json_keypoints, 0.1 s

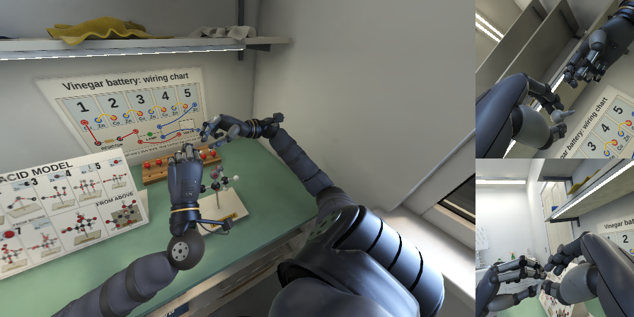R 455 -254 341, -9 94 -32, 70 29 66, 12, tips 15 33 125, 24 59 126, 6 61 125, -10 40 66, -22 39 59. L 464 -182 318, 96 -27 -8, 4 40 -92, 17, tips 15 -32 124, 24 -62 125, 7 -65 124, -10 -41 59, -21 -40 54. Base. Head -42 38. Camera 114 -58 583, 58 -52 -62, -67 -74 0
{"right": {"points": [466.7, -367.3, 379.0, 444.4, -258.8, 330.3, 466.4, -249.6, 351.0], "thumb": [15.3, 33.3, 124.6], "index": [24.1, 58.5, 125.8], "middle": [6.2, 61.3, 125.1], "ring": [-9.8, 40.0, 66.0], "little": [-21.5, 39.4, 59.3]}, "left": {"points": [348.9, -148.9, 327.0, 464.6, -174.5, 300.8, 463.1, -189.3, 334.5], "thumb": [14.9, -31.6, 123.7], "index": [23.7, -62.3, 125.2], "middle": [6.6, -64.6, 124.3], "ring": [-9.9, -41.5, 59.3], "little": [-21.1, -40.2, 54.0]}, "base": [0.0, 0.0, 0.000], "head": [-0.732, 0.669]}

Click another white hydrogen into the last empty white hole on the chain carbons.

{"right": {"points": [465.9, -365.6, 384.0, 448.5, -270.2, 312.3, 463.9, -259.0, 327.6], "thumb": [15.3, 37.1, 124.6], "index": [24.1, 56.5, 125.8], "middle": [6.2, 56.3, 125.1], "ring": [-9.8, 40.2, 65.7], "little": [-21.3, 39.1, 58.5]}, "left": {"points": [376.5, -138.8, 325.5, 481.4, -174.0, 277.7, 485.0, -182.9, 297.3], "thumb": [15.8, -36.0, 122.7], "index": [23.5, -58.7, 124.3], "ring": [-10.1, -41.6, 59.5], "little": [-21.2, -40.7, 53.6]}, "head": [-0.730, 0.669]}
